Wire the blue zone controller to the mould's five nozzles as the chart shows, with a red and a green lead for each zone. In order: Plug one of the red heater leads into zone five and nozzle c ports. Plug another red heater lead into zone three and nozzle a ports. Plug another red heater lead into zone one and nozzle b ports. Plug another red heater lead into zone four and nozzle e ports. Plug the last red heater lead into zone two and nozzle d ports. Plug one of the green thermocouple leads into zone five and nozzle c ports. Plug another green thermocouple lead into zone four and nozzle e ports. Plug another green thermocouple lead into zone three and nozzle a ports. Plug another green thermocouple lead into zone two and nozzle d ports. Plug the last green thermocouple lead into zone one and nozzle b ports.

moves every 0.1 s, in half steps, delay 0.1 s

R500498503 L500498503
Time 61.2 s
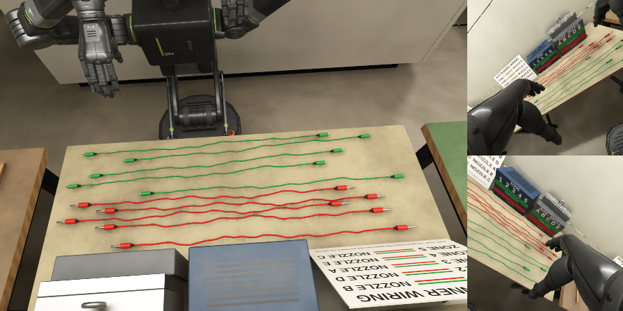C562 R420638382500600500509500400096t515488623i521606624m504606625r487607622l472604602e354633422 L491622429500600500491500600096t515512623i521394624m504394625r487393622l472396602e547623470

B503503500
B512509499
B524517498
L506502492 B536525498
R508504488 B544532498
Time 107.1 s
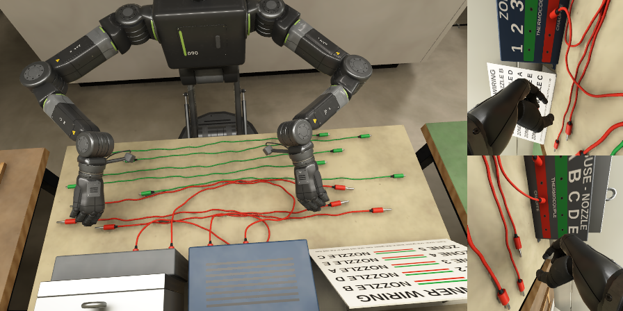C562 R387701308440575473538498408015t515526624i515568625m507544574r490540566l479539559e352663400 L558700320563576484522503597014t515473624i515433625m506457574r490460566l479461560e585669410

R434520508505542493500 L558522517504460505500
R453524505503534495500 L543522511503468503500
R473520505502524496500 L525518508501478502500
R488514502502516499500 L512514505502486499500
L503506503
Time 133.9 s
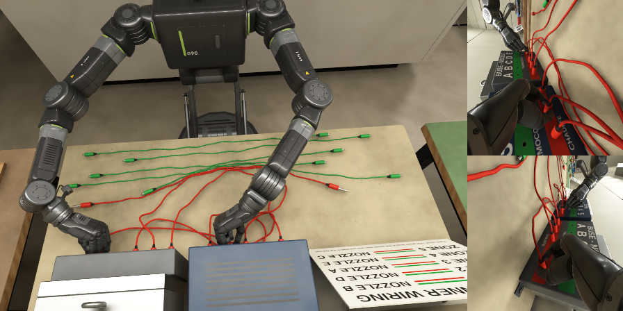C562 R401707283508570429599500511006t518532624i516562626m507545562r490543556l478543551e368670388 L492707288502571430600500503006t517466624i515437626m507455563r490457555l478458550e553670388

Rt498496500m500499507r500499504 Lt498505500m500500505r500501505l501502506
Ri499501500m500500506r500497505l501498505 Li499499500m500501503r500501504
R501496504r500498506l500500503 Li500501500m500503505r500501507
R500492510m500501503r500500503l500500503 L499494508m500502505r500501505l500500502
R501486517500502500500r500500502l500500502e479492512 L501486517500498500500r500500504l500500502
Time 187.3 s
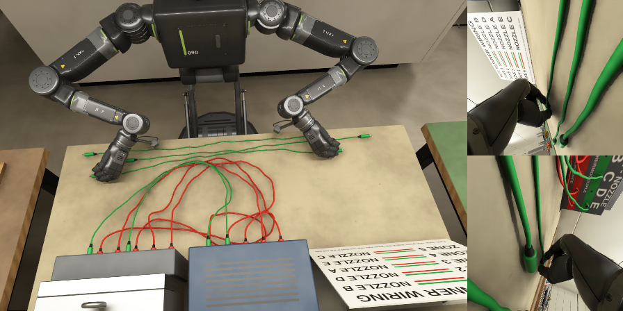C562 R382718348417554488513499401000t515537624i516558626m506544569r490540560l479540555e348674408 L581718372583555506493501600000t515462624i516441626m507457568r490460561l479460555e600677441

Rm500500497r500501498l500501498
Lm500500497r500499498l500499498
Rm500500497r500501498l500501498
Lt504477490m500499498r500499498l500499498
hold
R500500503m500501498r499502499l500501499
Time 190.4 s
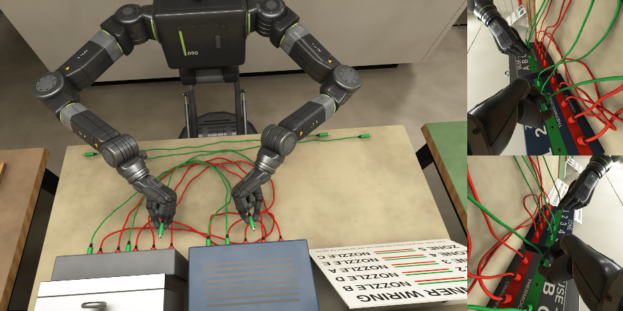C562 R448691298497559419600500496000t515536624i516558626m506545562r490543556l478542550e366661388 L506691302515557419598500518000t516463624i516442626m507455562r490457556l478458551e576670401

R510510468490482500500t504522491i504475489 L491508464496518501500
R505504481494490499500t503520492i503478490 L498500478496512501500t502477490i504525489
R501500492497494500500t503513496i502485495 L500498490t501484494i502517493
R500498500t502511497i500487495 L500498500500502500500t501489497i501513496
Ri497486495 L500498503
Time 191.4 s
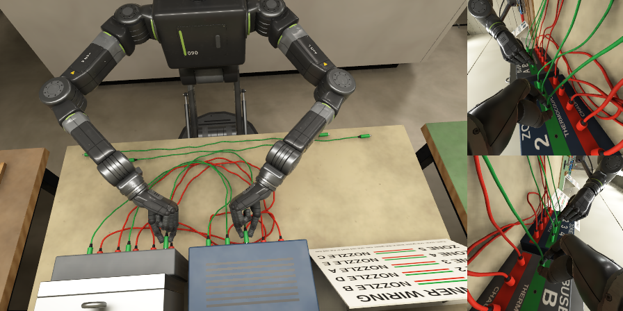C562 R451693291507554416600500508001t516535624i516558626m506545562r490543556l478542550e371663385 L503692295505555416600500506001t516464624i516441626m507455562r490457556l478458551e570669397

R501496504 L501498504
hold
hold
R500498503
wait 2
R500498500500498500500 L500498500500502500500
R500496497498496501500t501511497i502489497 L500498497500504500500t501489497i502512496
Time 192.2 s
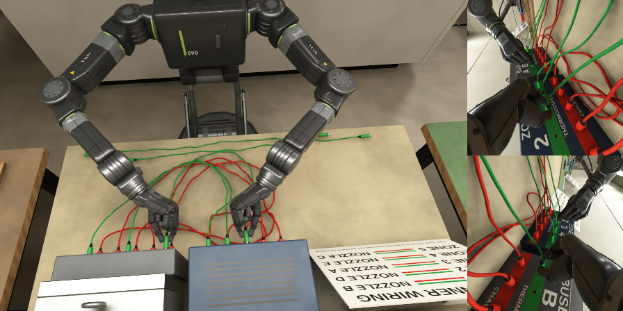C562 R451693292507554416600500508001t516535624i516558626m506545562r490543556l478542550e371663385 L503692295505555416600500506001t516464624i516441626m507455562r490457556l478458551e571669398

R502496493497494500500i502490497 L501498494499506498500t501490497i502511496
R502498490t500510497 L502498493e495496494
R501500492t500509497 L502498493i502510497
R499498496 L502498496t501490497
Ri501490497 Li501509497
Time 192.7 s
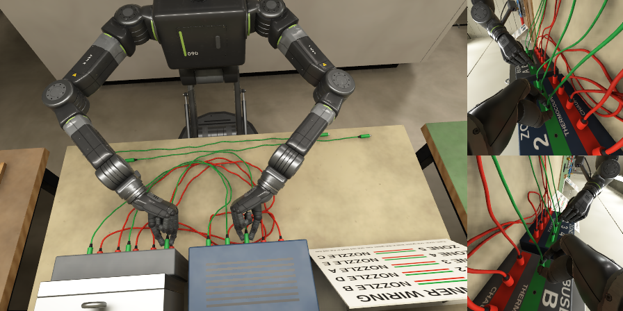C562 R451693289509554416599500511001t516535624i516558626m506545562r490543556l478542550e372665384 L504692293503554416600499503001t516464624i516441626m507455562r490457556l478458551e570669397

Rt500511497i501489496 Lt500491497
Rt501512496i502487495 Lm500500501
Rt501514496i502485495 L500498500
R500498500t501516494i503484494
Rt501517494i503483494 Lt501489497i502511497
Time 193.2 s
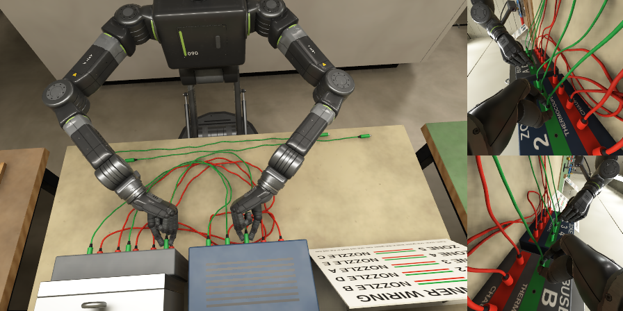C562 R451693289509553416599500511001t516535624i516558626m506545562r490543556l478542550e373665384 L504692293503554416600500503001t516464624i516441626m507455563r490457556l478458551e569669396

Rt501518494i503481493 Lt501488496i502513496
R500498500t501517494 Lt501486495i503515495
Lt501485495i503516494
Lt501487496i502515495m500500499
Rt502525490i505474488m500500501l500500501 L500498500i501514495
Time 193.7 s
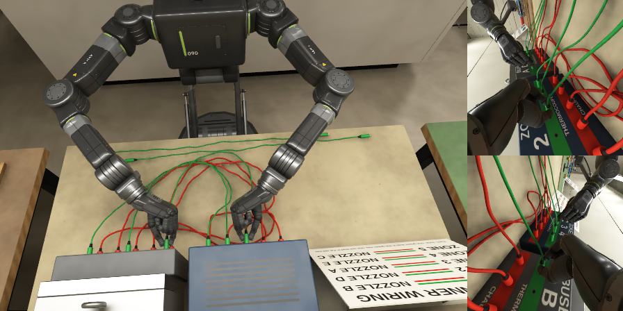C562 R451692289509553416599500511000t516536624i516558626m506545562r490543556l478542550e373665384 L504692293503554416600500503001t516464624i517441626m507455563r490457556l478458551e569669396

R499498498t503528487i506471485 L500498497
R498498494t503529487i506470485 L502498496t501483494i503518493
R498498491i506470485l501500500 L502500493t502480492i504521491
R498498488 L502500490t502477491i504523490
R499500486 L503500487t502474489i504525489
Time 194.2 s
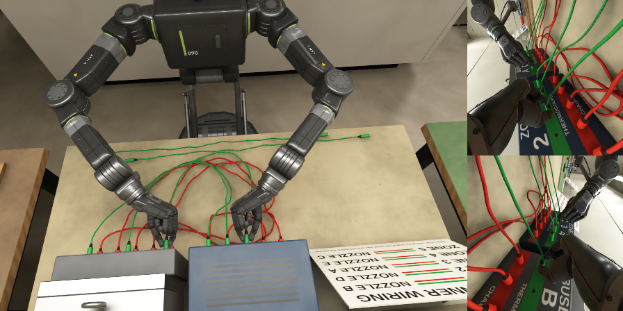C562 R451692289510554416599500511000t516536624i516557626m506545563r490543556l478542551e373665384 L504692292503554416600500503000t516464624i517442626m507455562r490457556l478458551e569669396

R499500483 L503498485t502472487i503528486
R497500481 L502500483t503471486i503529485
R496498480 L503500482498500501500
R499500483 L503502482t502472487
R497500484 L504500486
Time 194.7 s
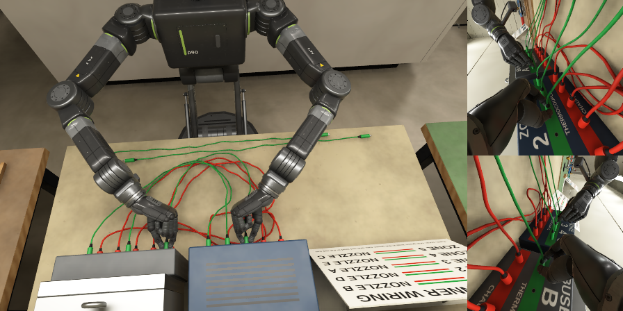C562 R451692287510554416599500512000t517536624i516557626m506545563r490543556l478542551e376666383 L504692290502555416600500502000t517463624i516442626m507455562r490457556l478458551e567670395

hold
hold
R498500494t501529487 L502498493
R500500500t500522491i504477490e494490502 L500498497t501479491i504523490
R500500500t500508498i501492498 L500498497t500493498i501508498
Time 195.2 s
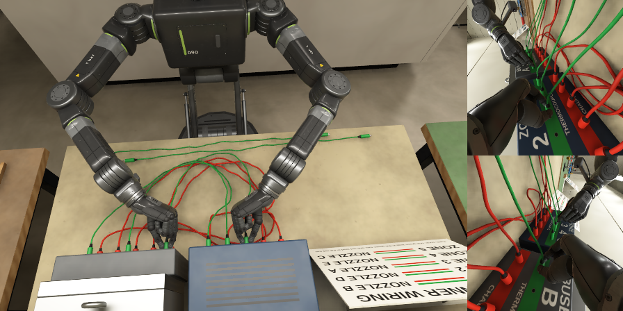C562 R451692287510554416599500511000t516536624i516557626m506545563r490543556l478542551e375666383 L504692290502554416600500502000t517463624i516442626m507455562r490457556l478458551e567670395

Rt501500500i500501500 Lt500501500i499500500
Rt501499500i500501500 Li499499500
Rt501498500i500501500 Lt499501500i499498500
R500498500i500501499 L500498500t500502500i500498500
Rt499495500i499506499m500499502r500499501l500499501 Lt500506500i499495499m500500502r500501501l500501501
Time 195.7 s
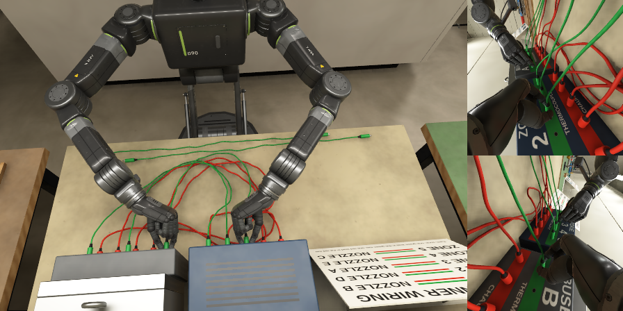C562 R451693286509553416599500511004t517533624i516560626m506545563r490543556l478542551e375665383 L504693289502554416600500503003t517465624i516439626m507455562r490457556l478458551e567669395

Rt499494500i499507499m500499505r500500503l500500503 Lt499507500r500501502l500500503
Rt498496500i499505500m500499504r500498506l500499504 Lt499504500m500501507r500502506l500501503
Ri500501500m500498505r500499503l501497504 Li500499500m500503506r500501504l501502506
Ri500499500m500500506r500498505l501498505 L500498503t499500500m499501507r500503504
R499494508r500499505 L499494508i500501500m499499504r500502503l500500503
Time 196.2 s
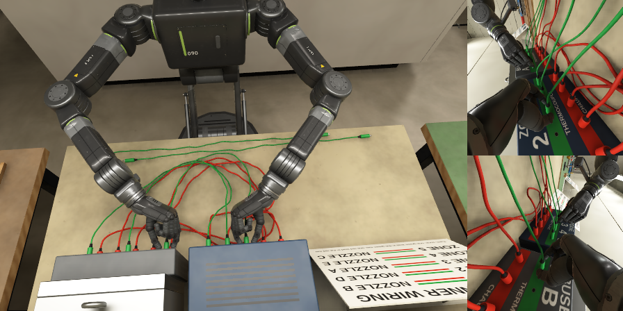C562 R451692287509553416599500511011t515528624i515566626m506542569r490541561l478540556e374665383 L504692290502554416600500503011t516471624i515434626m507457569r490459561l478460556e567669395

R498488517500502500500m500501504 L498488517500498500500m499499504r500501503l500500502
R497478528502506499500l500500502 L503478532501494502500
R495472541503510497500 L509472545501488502500m500500502
R488470551506516498500 L521470560500482503500r500499501l501500501
R482472557507522496500l501500500 L533472571500478503500r500499501
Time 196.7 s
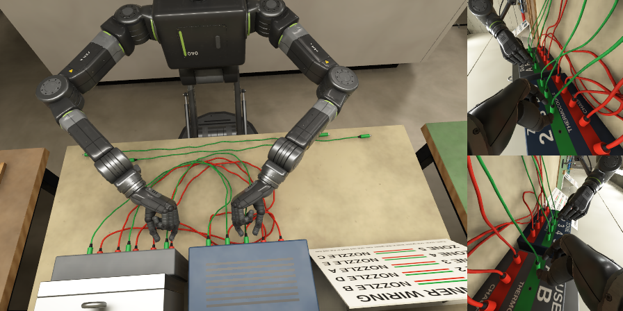C562 R450689293505555416600499506011t515528625i515565625m507543574r490540566l478539560e370661385 L505688297507555416600501509011t515471624i515435626m506456574r490461564l478461559e572667398

R478478558510528497500 L550478576501472504500r500499501
R473486556512532495500 L563486575502468506500r500500501
R471494555511532494500 L571496573502466506500r500500501
R468500555511534494500 L576504572502464506500
R468502555511534494500 L579508570503464503500
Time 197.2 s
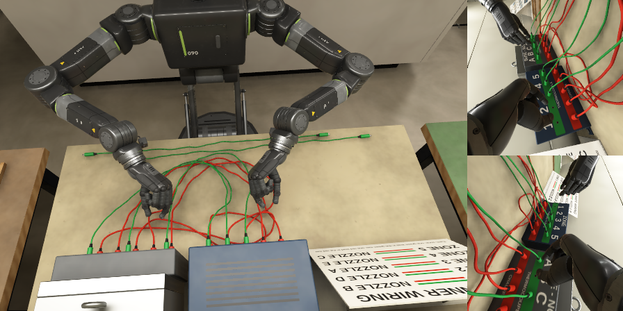C562 R442686307487562422598496480011t515528625i515565625m507543574r490540566l479539559e361659391 L521685316526556421594505534011t515471624i515435625m506456574r490460566l479461560e586668412

R471504555509534495500 L583510569503464503500e542500564
R471510555509532495500 L583512566504464505500e541492565
R473512556508532494500 L582514567505466506500e538490567
R471510555508532494500 L580512566507466505500e531492565
R472512557509534495500 L583514566507464505500
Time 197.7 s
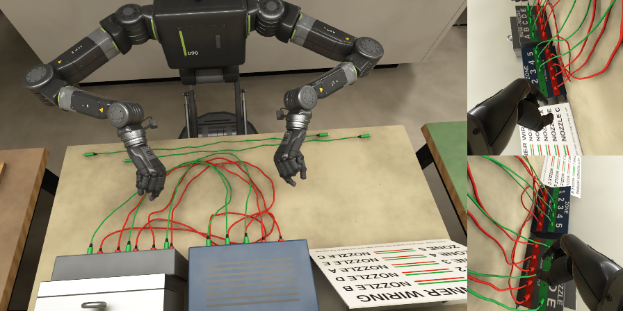C562 R434688322470568434588493452011t515528625i515565625m507543574r490540566l479539559e356661396 L542688334546559434579508561011t515471624i515435625m506456574r490460566l479461560e597668429

R471512555507534496500 L582512565507466505500
R471514555507532496500 L582512565507466505500
R469512554507532496500e497498503 L582510565505466506500
R471512555507534496500 L582510567505464506500
R471514555506534498500 L583510566507464505500
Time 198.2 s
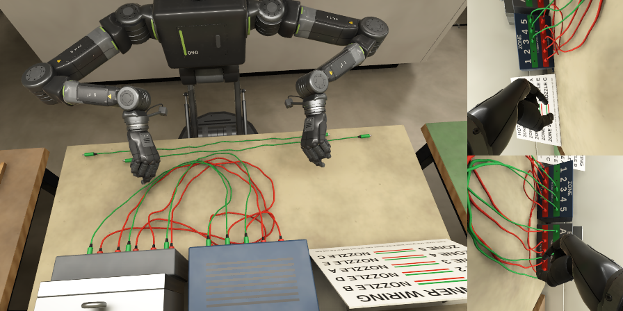C562 R426692336455574449570493429011t515528625i515565625m507543574r490540566l479539559e354662398 L564692351560565453556508582011t515471624i515435625m506456574r490460566l479461560e604664447

R469516554506534498500 L582510565508466506500
R469516554506532498500 L582512565508466509500
R471516553506532498500 L582512565508466509500
R470520551506534501500 L580514566506466508500
R468524550506534501500 L580520566508466509500
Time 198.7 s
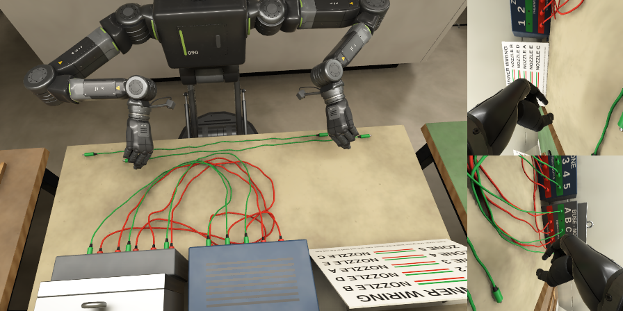C562 R418696351445577467546495411011t515528625i515565625m507543574r490540566l479539559e355664398 L586695369566571476528505596011t515471624i515435625m506456574r490460566l479461560e606655466

R470528545506534501500e509510492 L574528564506466511500
R472530541507532499500e508510494 L567530559506466511500e492480543
R477530532506528501500e509502492 L554532546506470508500
R484530524506524501500e508484488 L539530535505474506500
R489524512504518499500e508474488 L522524521504480505500
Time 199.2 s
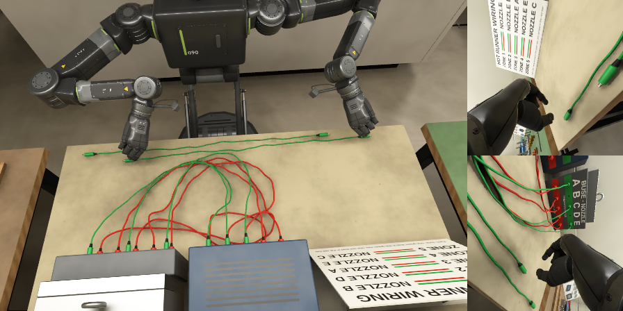C562 R411703362439578486520499402011t515528625i515565625m507543574r490540566l479539559e356667397 L603703384563578499500502600011t515471624i515435625m506456574r490460566l479461560e604648479

R494516505503512500500e507482489 L510516510501488502500
R496508501502506499500e505492496 L501506502
L498500501500498500500
L497498500
hold
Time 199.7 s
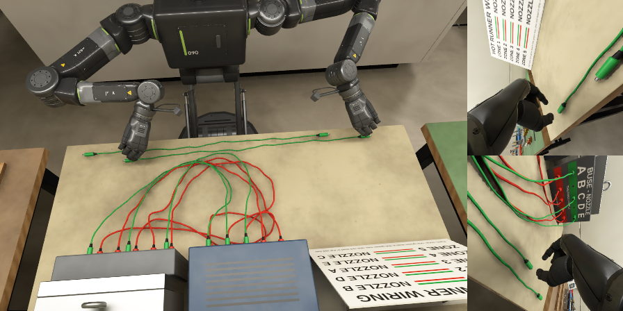C562 R410706364439579493512500401011t515528625i515565625m507543574r490540566l479539559e357663395 L606707387561579505492501600011t515471624i515435625m506456574r490460566l479461560e604648479

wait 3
R497500497 L497498497
hold
hold
L497498500
R498500501
hold
R498502501500500503500 L497500500500500497500
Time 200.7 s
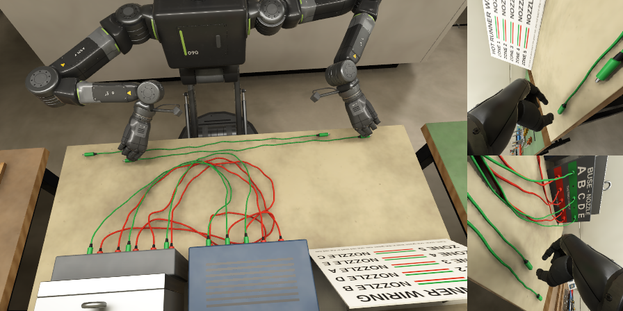C562 R410707363439579493512500401011t515528625i515565625m507543574r490540566l479539559e357663395 L606707386561579505492501600011t515471624i515435625m506456574r490460566l479461560e604648478

R497506500501500507500e512488490 L497502500502500493500
R497512500499500514500e523466478 L500510500503500487500
R499518498497500521500e540444464 L500518500503498479500
R497524500496500527500e557434456 L501524502503498472500
R496528501496502529500e571432451 L500526500503498469500
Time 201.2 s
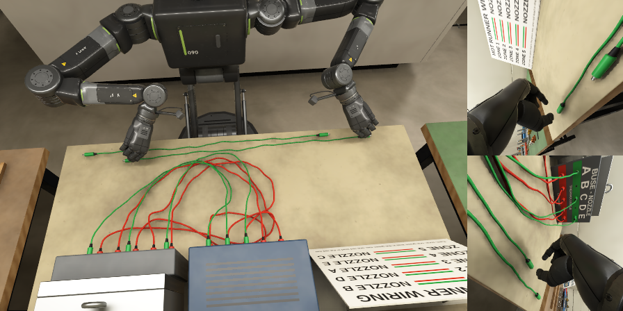C562 R409709363432572492512500401011t515528625i515565625m507543574r490540566l479539559e362657391 L606709386568573506491500600011t515471624i515435625m506456574r490460566l479461560e605650475

R494528499497502528500e578446456 L502526499504496471500
R494530499496502524500e569468464 L500528500502496475500
R496530501498500517500e552492475 L500526500502498483500
R497526503e530504486 L497524503502500490500
R497518503e509510495 L497516503
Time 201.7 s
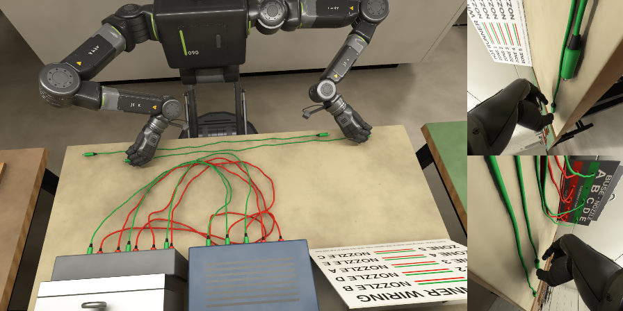C562 R408716363417555490512500401011t515528625i515565625m507543574r490540566l479539559e379647381 L607716386582556509489500599011t515471624i515435625m506456574r490460566l479461560e606657466

R498510501500500500500 L497510503
R498504501
hold
L500500500
hold
hold
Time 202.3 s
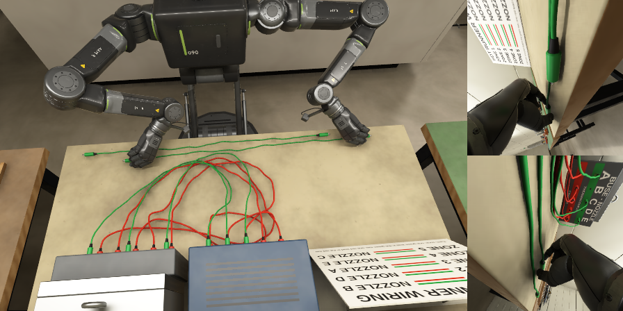C562 R408718363416554490511500401011t514528624i515565625m507543574r490540566l479539559e381648380 L607718386583554510489499599011t515471624i515435625m506456574r490460566l479461560e606658464

Rt501503500i500497500 Lt500498500i500503500
R497502500t501505500i501495500 Lt500496500i500505500
R497504500
Rt501505500i501494500 L498500501500500500500t500496500i501507500
R497504503t501505500i501493500 Lt500496500i501507499
Rt501505500i501492500 Lt500496500i501508499
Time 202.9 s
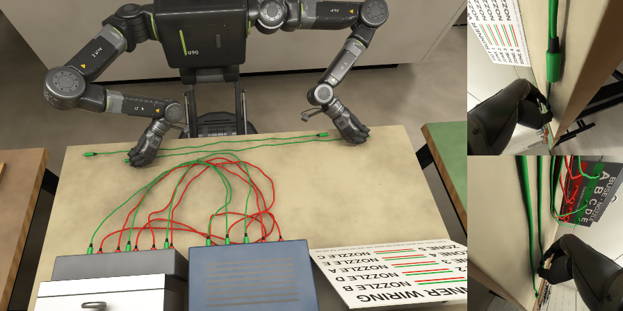C562 R408718363416554490512500401005t514533625i515563626m507543574r490540566l479539559e381648380 L607718386583554509489500599005t515467624i515439626m506456574r490460566l479461560e606658464

Rt500505500i501490499 Lt500496500i501508499
Rt501502499i502489498 Lt500497499i501507498
Rt501510497i502485495m500500499r500500499l500500499 Lt502487496i503516494m500500498r500499498l500500498
Rt502519492i504476490m500500497r500500497l500500497 L498502501t503478491i505525489m500500497r500500497
Rt503526489i506470486 Lt503476490i505526488l501500497
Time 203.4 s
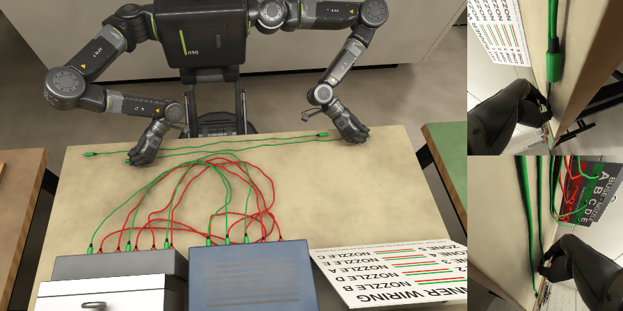C562 R408718363416554490512499401000t515536625i515559627m507543573r490540565l479539559e381648380 L607718386584554509489500599001t515465624i516442626m506456573r490460565l479461559e606658464

Rm500500497r500500497 Lt503475490i505527488m500500497r500500497
Ri506470486m500500497r500500497l501501498 Lm500500497r500500497l501500498
Rm500500497l501501498 Lm500500497r500500497l500500498
Rm500500497r500500497l501501498 Lm500500497r500500497l500500498
Rm500500497r500501497l500500498
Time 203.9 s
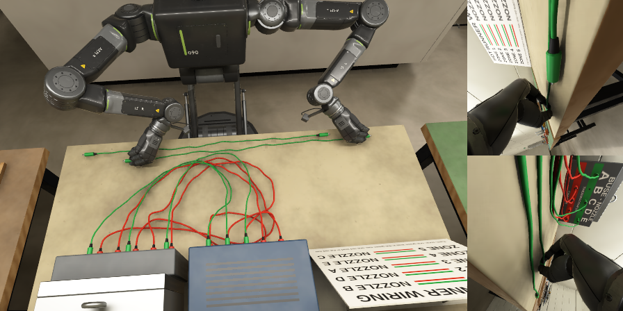C562 R408718363416554490512499401000t515538624i515559627m507544568r490540560l479540555e381648380 L607718386584554509489500599000t515464624i516442626m506456568r490460560l479460555e606658464

Lm500500497r500499497l500499498
Rm500500497r500501497l500500498
Lm500500497l500499498
hold
Rm500501498r500501499l500501499 Lm500499497r499499499l500499498
hold
R498500504 L497498503
R498494504 L497492503r500499499
R500486500502496499500 L493482495501504502500
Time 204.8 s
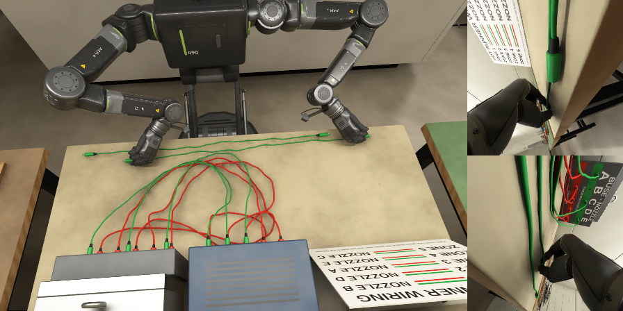C562 R408718363416554490512499401000t515538624i515559627m507545563r490542556l478541551e381648380 L607718386584554509489500599000t515464624i516442626m506455563r490459557l478458551e606658464

R502474493500490500500t502518493i504477491r500501499l500501499 L490470485498510501500t502479491i504524489r500498499
R504468483498484501500t502511497i503484495m500500499 L482462468500516503500t501486495i502516494
R503466472500480503500 L476458449499522506500t501489496i502513495
R502470462500474503500t502512496i500484494 L471460431501528507500
R501474455498470504500e478456518 L465462417500534510500
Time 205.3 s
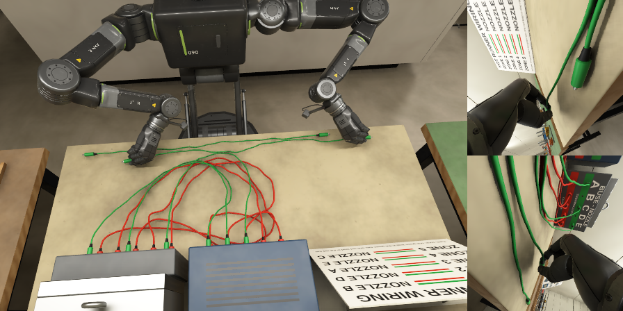C562 R409712360417553482522500402001t515536625i517558627m507545562r490543555l478542550e378643382 L604711380583556501499499600001t515465624i516442626m506455562r490457556l478458551e606657465

R502478449498466504500t502516494e475460523 L457464411500536510500t502487496i502514495
R501478448498466504500t503519493i503483493e460480528 L454466413502536509500t502484495i502517494
R499478449500466503500t503521492i503480492e438506535 L445470418501536507500t503482493i503519492
R499478449498466501500t503522491i503477490e429522540 L436472426501536507500t503479492i504521491
R498476447498466501500t504524490i504474489e436518542 L425474435499536506500t503477491i504524490
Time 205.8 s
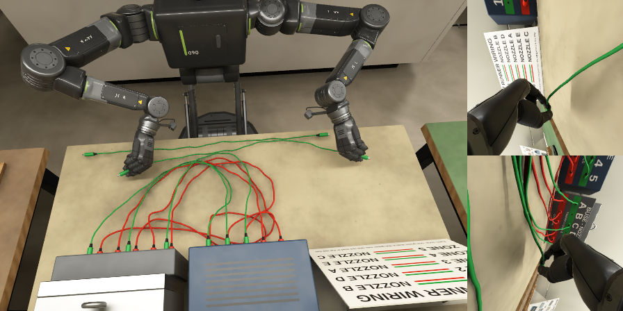C562 R410706346424550458548501412000t515536624i517558626m507545562r490543555l478542550e369636388 L593703357575563478530499595001t515465624i517443626m506455562r490457556l478458551e605661457

R498476447498466501500t504527488i505472487e446502542 L419474443501536504500t503475489i504526488
R499474449497466500500t504526489e458490540 L413478448500536503500t503478491i504523490
R499474449499464498500 L410478447500536503500t503480493i504520492e488512448
R499476449499466498500 L408482452500536500500t502483494i502518493e484508443
R498472447499466498500 L408478452500536500500t503481493i500521491
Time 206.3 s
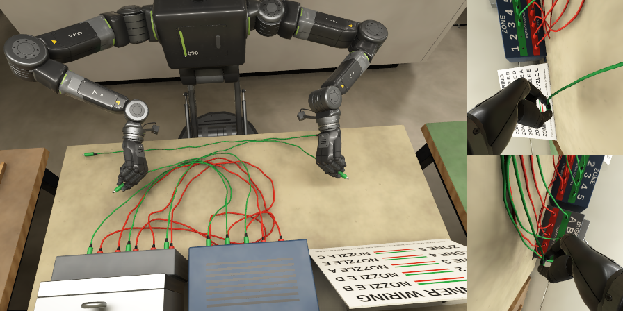C562 R411701331439549437572501431000t515537624i516558626m507545562r490543555l478542550e357637398 L572698340562566456558499581000t515464624i520443626m506455562r490457556l478458551e603665443

R498478447502466499500 L406484453499536498500t506480492i499523489
R498474447502466499500 L409482453497536500500t506481493i503520491
R498474447502466499500 L408480452496536498500t505483494i503518493
R498474447502466496500 L411480452496536498500t502485495i502514495
R499478446503464497500 L409482450494536499500t502483494i503517494
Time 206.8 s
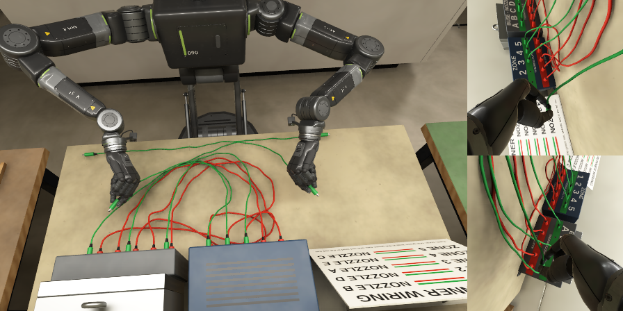C562 R412694317460549422589501455000t515537624i516558626m507545562r490543555l478542550e351635405 L548693327545564438581499559001t517465624i516443626m506455562r490457556l478458551e597667428

R499482446503466497500 L414484449493536498500t502481493i504520492
R501486445503466497500 L417490444492536496500t501478491i504523490e462496441
R500492443504466499500 L424494436490536498500t502476490i504525488e457494442
R500498443504466499500t503519493i504479492 L435500434492534499500t503475489i501527487
R502500446504468499500t502517494i503482493 L448506434492532499500
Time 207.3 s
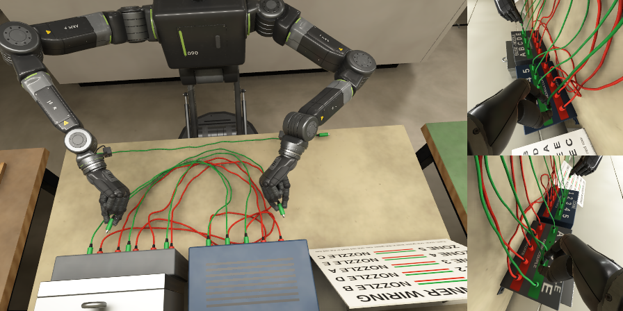C562 R412691301486552416599501484000t515537624i516558626m507545562r490543555l478542550e355631403 L525691311525559423595499530000t515464624i518443626m506455562r490457556l478458551e587667412

R501506455504472499500t502513496i501486495 L464508441492528499500i505525488
R502504465502478499500i498485495e526526466 L479504453493522501500
R502502475500486500500i501486495e515528477 L490502469494516499500
R501500486500492500500e507524486 L497502484497510500500t504482494i504519493
R502496493500496500500 L501500494500506500500t503489497i502512496
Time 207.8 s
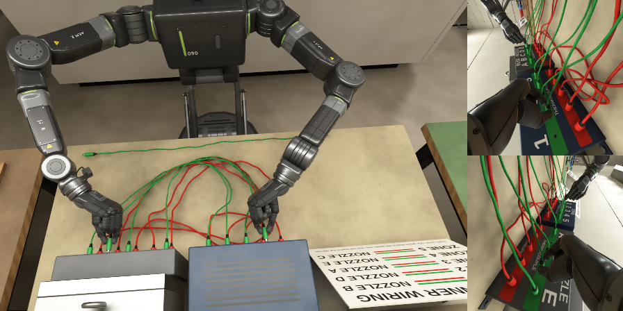C562 R413693290505555416600500506001t515536625i517558627m507545562r490543555l478542550e362635394 L515692297507555417600500509000t515464624i516443626m506455562r490457556l478458551e577668403

hold
Li499514495
Lt502488496i501513495
hold
R500498503
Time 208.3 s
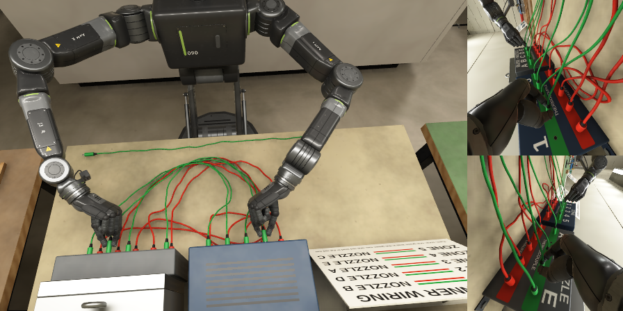C562 R413693288506555417600500507001t516536625i516558626m507545562r490543555l478542550e362637394 L515693296505555417600500506001t517465624i516442626m506455562r490457556l478458551e576668402

hold
hold
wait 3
R503496503 L504496505t500488496
hold
hold
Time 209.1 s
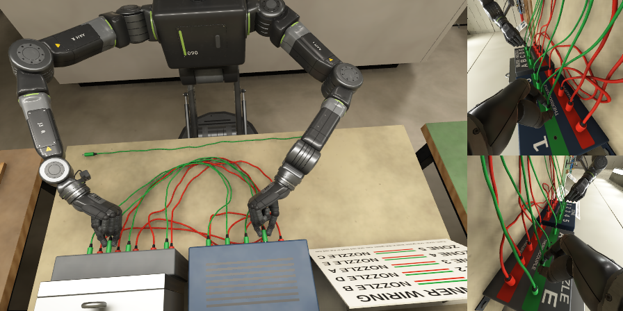C562 R413693289506555417600500507001t516536625i516558626m507545562r490543555l478542550e362637394 L515693296505555417600500506001t517465624i516442626m506455562r490457556l478458551e577668402

hold
R500496500499496498500 L500498500497500500500
R500494497497494500500t502513496i501488496 L502496496494500499500t499489496i502511496
R499496496497494500500t502512496e499518493 L502496493493500498500t499490497i502510497
R502496493497494500500i502489496e502520493 L502496493494502499500e497506497
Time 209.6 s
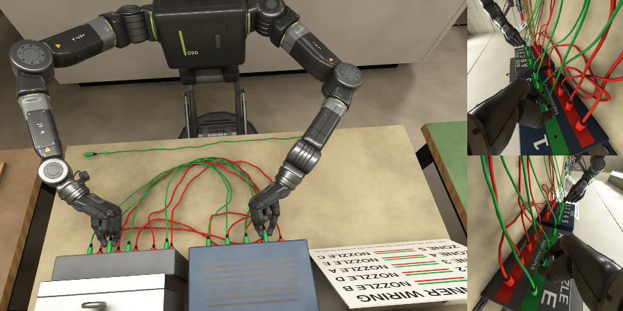C562 R413692288508554416600500510001t516536625i516558626m507545562r490543555l478542550e362637393 L516692295505554416600500506002t517465624i516442626m506455562r490457556l478458551e577669402

R501498494t501511497i502489497e504516492 L502498493e495500497
R501494494 L502494493497500500500t500491497i501510497
Rt500510497m500500501
R502498499t500510497i502487496 Lt501489497i501511496
Ri502488496 Lt501488496i502513495
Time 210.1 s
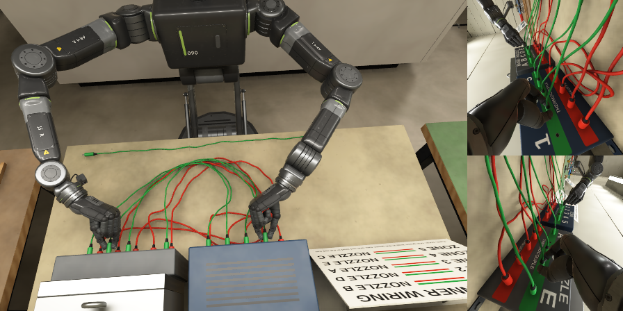C562 R413692287511553416599500512001t517536625i516559627m507545562r490543555l478542550e363640392 L516692294505551414600499505002t515465624i516442626m506455562r490457556l478458551e576669402

Lt501486496i502514495
Rt500512496i502486495 Lt502484495i503515495
Rt500514495i502484495 Lt502482494i503517494
Rt500516494i502483494 Li503518493
Rt500517494i502481493
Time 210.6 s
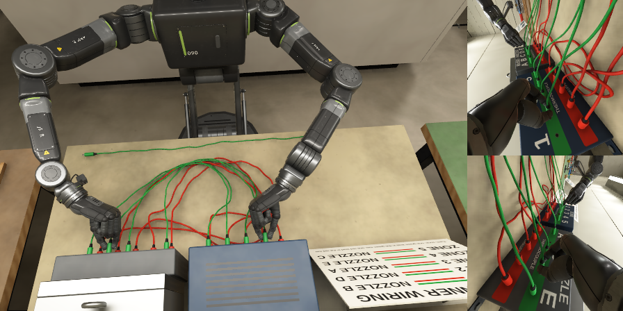C562 R413692287510553416599500512000t517537625i516559627m507545563r490543555l478542550e363640392 L516692294505551414600499505001t516464624i516442626m506455562r490457556l478458551e576669402

Rt500518493i503479492
hold
Rt501525489i505473488r499500501l501499501 Lt502476490i504525489m500500501
R499498498t502529486i506468484 L503498497t503471487i506529486
R499498496t502529486 L503498495i505530485
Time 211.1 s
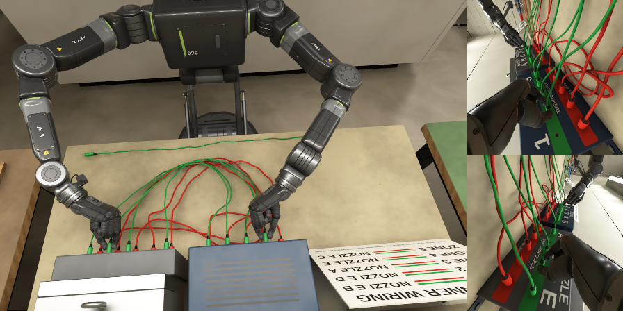C562 R414692287511553416599500512000t517537624i516559627m507545563r490543556l478542551e363640392 L516692294505551414600499505001t516464624i516443626m506455562r490457556l478458551e576669402

R499498493i506468484 L504498492t503471487
R498498488r500500499 L504498489
R499498486 L505500488
R500498484 L506500485
R499500483 L506500482
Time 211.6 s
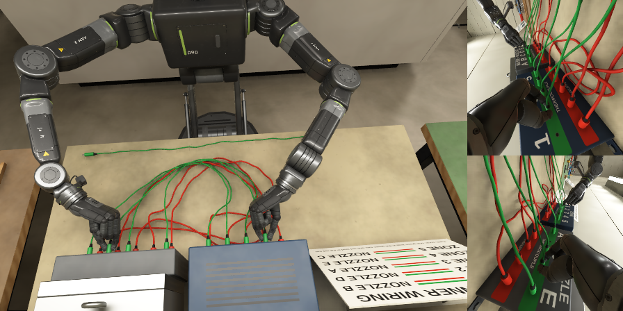C562 R413692286511553416599500513000t517538624i516559627m507545563r490543556l478541551e364641391 L516692293505551414600499505000t516464624i517443626m506455563r490457556l478458551e575669401

R499500480 L505500481
R498500478 L505502481
Rt500528487i506467484r500501500
L506500485
hold
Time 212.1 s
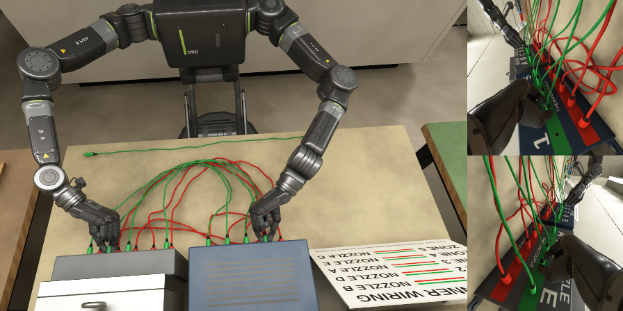C562 R414692284511553416599500513000t518538624i516559627m507545563r490543556l478541551e366641390 L516692291504552414600499505000t516463624i517442626m506455563r490457556l478458551e573669400

hold
hold
R501500492 L505498493
R502498496t499522491i504474489 L503498500t501478491i503523490
R502498499t499508497i501491497 L503498500t501492498i501508498
